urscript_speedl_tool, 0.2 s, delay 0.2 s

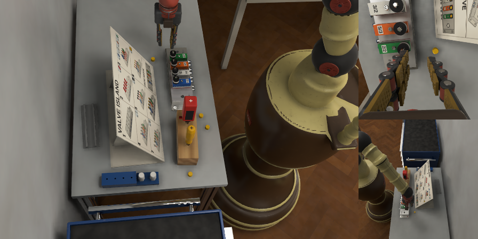R 28 1131 922, 0 100 1, -100 0 -5, 31. Base. Camera 1280, 6 89 46, 100 -7 0

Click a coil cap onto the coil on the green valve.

speedl(in_tool([-0.023, 0.070, 0.168, -0.01, -0.03, 0.16]), a=5)
rq_move(194)
set_base([0.000, 0.000, 0.00])
